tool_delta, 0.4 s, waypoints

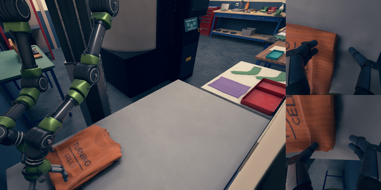R -538 676 435, 12 99 -1, -73 8 -68, 79, tips 0 -48 145, 12 48 147, -12 47 147. L -406 676 294, 25 96 -13, -72 10 -68, 79, tips 0 49 145, 12 -48 146, -12 -48 146. Base. Camera 762, -2 58 82, 100 3 0

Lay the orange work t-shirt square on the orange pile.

R511464388491525521501t500500500i500501500m500501500 L531463392488499497499t500500500i500500500m500500500 B500500500
